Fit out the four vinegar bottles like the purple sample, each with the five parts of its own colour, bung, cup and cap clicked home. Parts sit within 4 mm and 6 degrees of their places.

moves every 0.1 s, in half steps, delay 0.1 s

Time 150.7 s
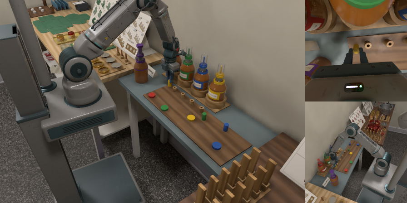C538 R520688542500600500555500417020e486560498

R539408475
R549412468
R555420465
R560424463
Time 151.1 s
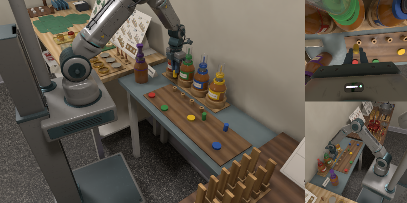C538 R529671536500600500555500417020e483553488

R564428460
R565432458498500499500
R568434455
R571436454e514504467
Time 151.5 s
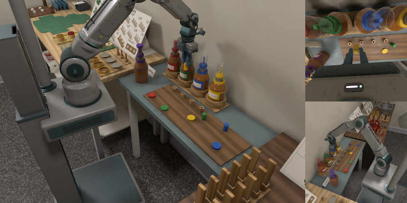C538 R545654527500600500555500417020e484551481

R571438454
R571440454
R570440456
R571440454
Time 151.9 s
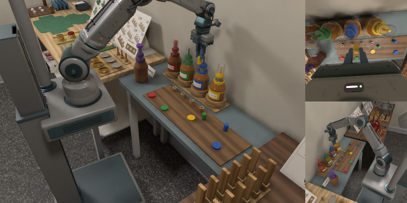C538 R558642518500600500555500417020e488553475

R574444454
R571456454
R560482463
R547510472
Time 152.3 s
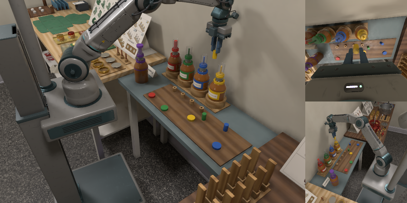C538 R574631508500600500555500417020e494561474

R528528484
R512534495
R501522498
hold
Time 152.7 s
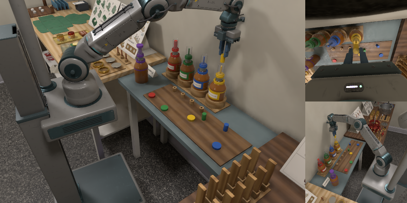C538 R579637505500600500556500417020e497565473

hold
hold
hold
R500512500
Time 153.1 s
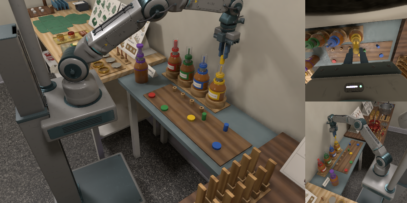C538 R579637505500600500555500417020e497565473

R502524501
R502530501
R500530500
R498528499
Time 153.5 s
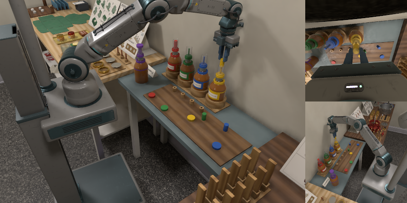C538 R579643505500600499556500417020e498567473

R501524498
R500514500
R500506500500500500511
hold
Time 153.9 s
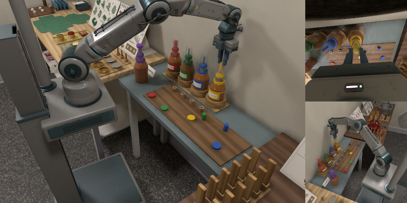C538 R579646505500600500555500417031e499567473

hold
hold
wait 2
R500478496
R499456488
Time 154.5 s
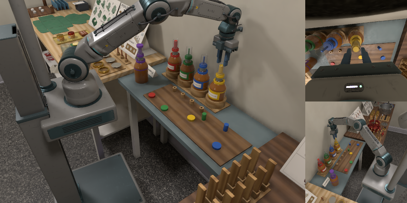C538 R579646505500600499556500417031e499567473

R498460468
R500482445500500500509
R502514423
R503538412
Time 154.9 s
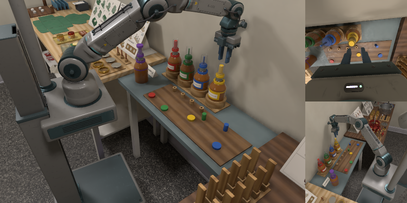C538 R579640497500600500555500417040e497563467

R502554410
R503562412e506512447
R501568416
R500570418
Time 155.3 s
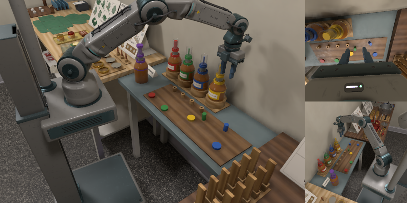C538 R579654475500600500555500417040e498566457

R502572423
R502578428
R501584434
R500588445
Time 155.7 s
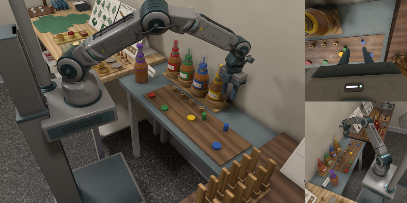C538 R579668461500600500555500417040e501572449

R500592458
R501590470
R502572483
R501548494
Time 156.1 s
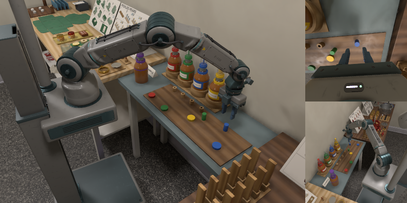C538 R579688452500600500555500417040e505582445

R500524500
hold
hold
hold
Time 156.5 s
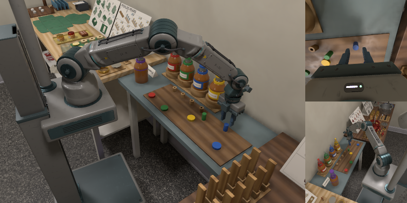C538 R579692452500600500555500417040e506584445

hold
R501510503
R503522504
R501526503
R500520500
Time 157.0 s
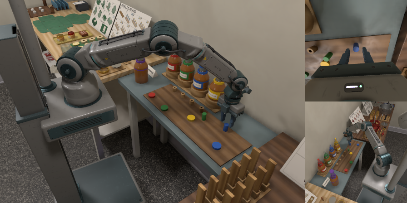C538 R580696453500600500555500417040e507587446

R500510500
hold
hold
R500500500500500500460
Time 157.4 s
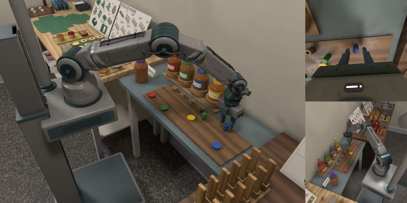C538 R580697453500600500555500417040e508588446

hold
hold
hold
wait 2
R500474500
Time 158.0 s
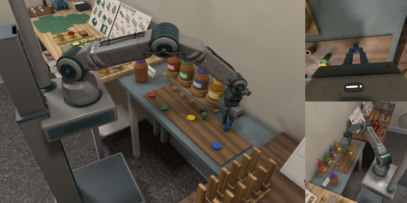C538 R580697453500600500555500417020e508588446

R499446502
R499418502
R497402505
R495396515e472442502
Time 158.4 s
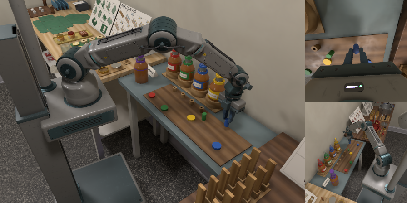C538 R580684453501600500555499417020e504578446

R490398529
R490402544
R488408556
R485416568
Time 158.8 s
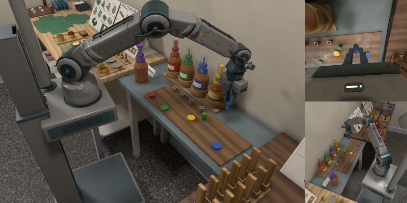C538 R578660462500600500555500417020e497566450

R483424576
R480432582
R480438586
R480446591
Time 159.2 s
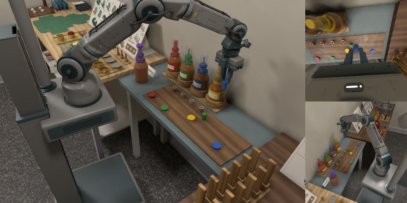C538 R574645479500600500555499417020e492558459

R479450594
R478452596
R478456596
R478458596
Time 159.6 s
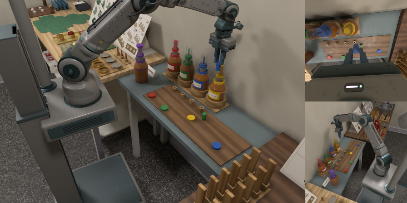C538 R569634500500600499555499417020e489555469

R477460598e494500539
R475470601e500506542
R479484599
R483512585
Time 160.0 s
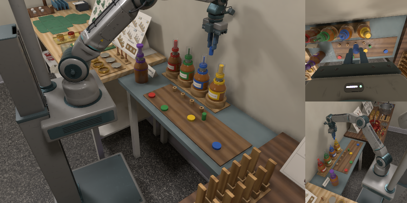C538 R565628519500600499555499417020e489555478

R485534562
R492544534
R498540513
R499524502
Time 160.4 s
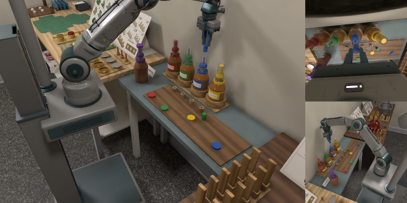C538 R562635530500600499555499417020e490559483

hold
hold
R500500500
hold
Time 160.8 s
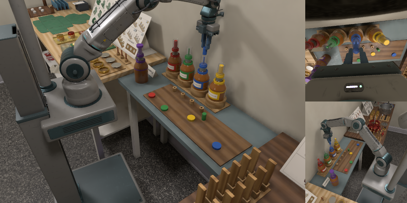C538 R562637530500600499555499417020e490559483

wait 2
R500512500
R500524500
R502530501
R503528499
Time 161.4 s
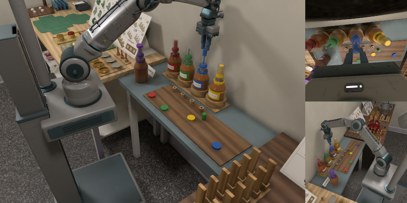C538 R562641530500600499555499417020e491560483

R501526498
R500524500
R500516500
R500506500500500500510
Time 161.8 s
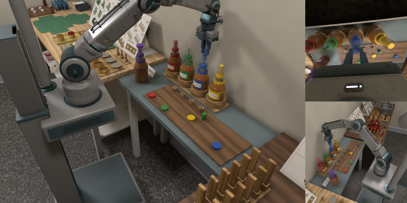C538 R562646530500600499555499417020e492561484

hold
hold
R500500500
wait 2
R499476497
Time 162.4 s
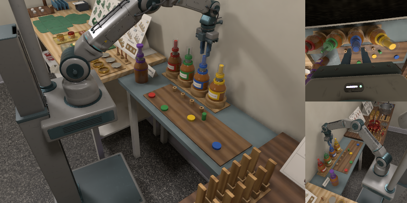C538 R562646530500600499555499417030e492561484

R497456488
R495460464
R496484440500500500509
R495516420
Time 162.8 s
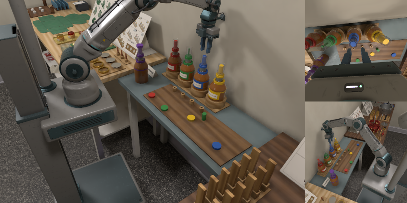C538 R562640523500600500555499417032e489556479

R493542410
R494558408
R493566410
R494568412
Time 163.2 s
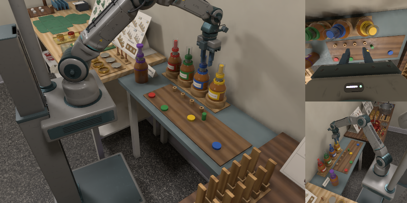C538 R560651504500600500555500417039e489554469

R493568414
R492570416e514514453
R493574419
R494578421
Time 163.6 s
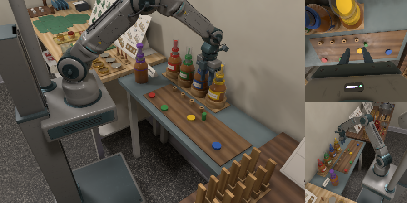C538 R559666485500600500555500417039e491557460

R494584430
R496588445
R498588459
R499572475
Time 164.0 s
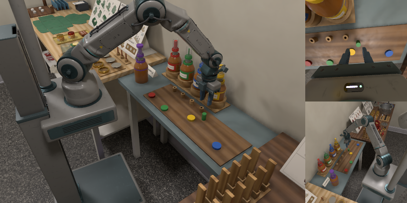C538 R557687472500600500555500417039e497565454

R500550491
R498524499
hold
R500500500
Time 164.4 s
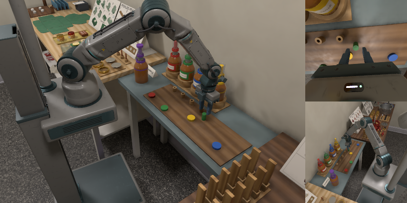C538 R557692472500600500555500417039e500569454

hold
hold
hold
R499512502
R501522503
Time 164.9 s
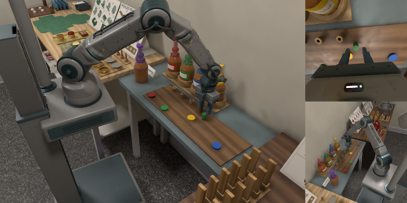C538 R557694472500600500555500417039e500569454

R502526501
R502520501
hold
R500504500
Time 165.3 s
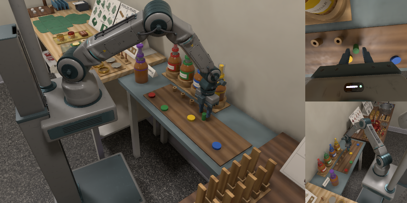C538 R558697472500600500555500417039e502572455

hold
R500500500500500500461
hold
hold
hold
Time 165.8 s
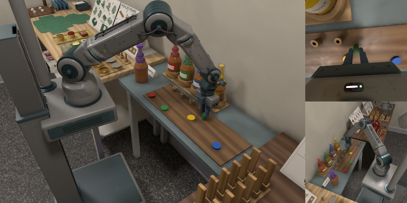C538 R558697472500600500555500417020e502572455

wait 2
R499474502
R498446508
R494422526
R492414547
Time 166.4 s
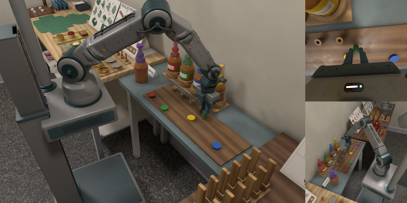C538 R557690474500600500555500417020e498566456

R491414565
R487422576
R488428583
R488434590
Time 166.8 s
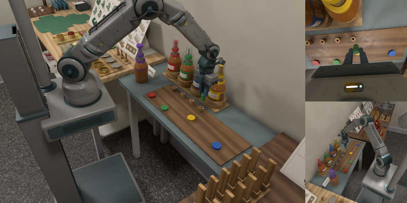C538 R555672488500600500555499417020e491556464

R487438591e482480533
R487440591e484484532
R487442591502500501500e483486539
R488440594e483490543
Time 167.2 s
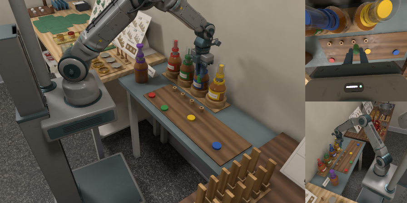C538 R553658508500600500555500417020e487552472

R486440593e486494542
R486442593
R486442593
R486442593
